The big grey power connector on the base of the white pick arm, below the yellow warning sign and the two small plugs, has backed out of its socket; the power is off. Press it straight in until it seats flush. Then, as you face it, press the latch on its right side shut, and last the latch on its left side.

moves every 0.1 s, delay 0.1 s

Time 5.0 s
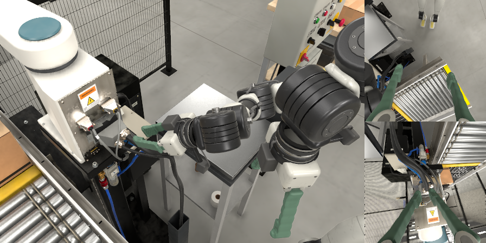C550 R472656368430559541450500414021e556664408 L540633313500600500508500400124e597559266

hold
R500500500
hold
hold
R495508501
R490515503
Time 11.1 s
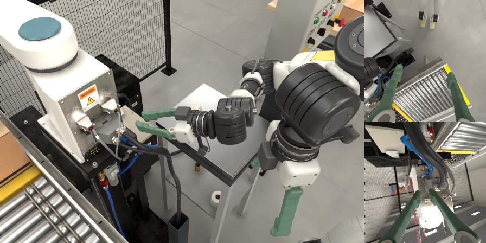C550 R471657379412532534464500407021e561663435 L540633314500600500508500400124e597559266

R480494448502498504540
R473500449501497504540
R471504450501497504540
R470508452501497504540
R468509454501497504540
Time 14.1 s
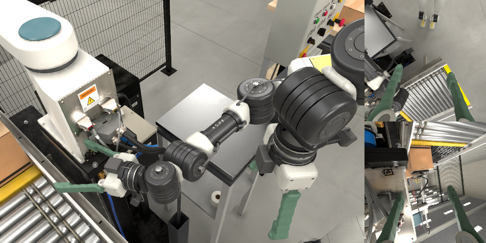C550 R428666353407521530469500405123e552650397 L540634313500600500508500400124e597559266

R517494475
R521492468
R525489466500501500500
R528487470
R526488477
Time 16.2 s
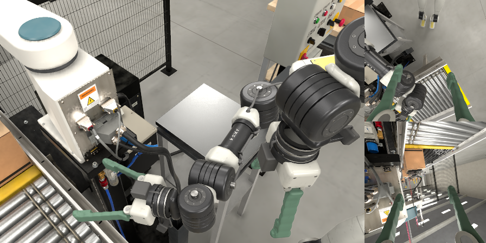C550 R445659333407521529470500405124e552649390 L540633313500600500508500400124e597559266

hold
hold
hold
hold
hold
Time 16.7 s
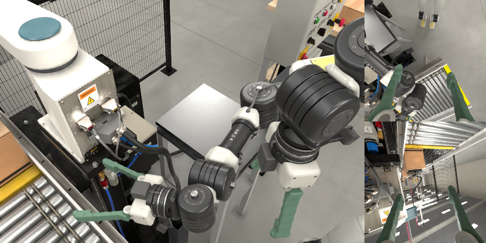C550 R445659333407521529470500405124e552649390 L540633313500600500508500400124e597559266

done
